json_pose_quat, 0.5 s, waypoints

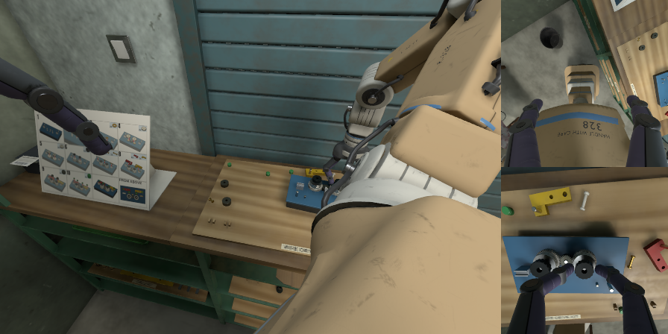R 108 -612 91, -1 0 -100, -95 -30 0, 32, tips 0 -24 146, 0 24 147. L 280 -46 437, 0 0 -100, 0 -100 0, 126, tips 0 75 146, 0 -74 147. Base. Head -54 40. Camera 67 -73 543, 44 -62 -65, -81 -58 0
{"right": {"position": [0.108, -0.612, 0.091], "rotation": [0.001, 0.807, -0.590, -0.003], "gripper": 0.032, "thumb": [0.000, -0.024, 0.146], "index": [0.000, 0.024, 0.147]}, "left": {"position": [0.280, -0.046, 0.437], "rotation": [0.001, -1.000, 0.000, 0.001], "gripper": 0.126, "thumb": [0.000, 0.075, 0.146], "index": [0.000, -0.074, 0.147]}, "base": [0.000, 0.000, 0.000], "head": [-0.948, 0.700]}

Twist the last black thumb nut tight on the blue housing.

{"right": {"position": [0.109, -0.612, 0.090], "rotation": [0.002, 0.986, -0.167, -0.003], "gripper": 0.009, "thumb": [0.000, -0.018, 0.145], "index": [0.000, 0.016, 0.146]}, "head": [-0.947, 0.700]}
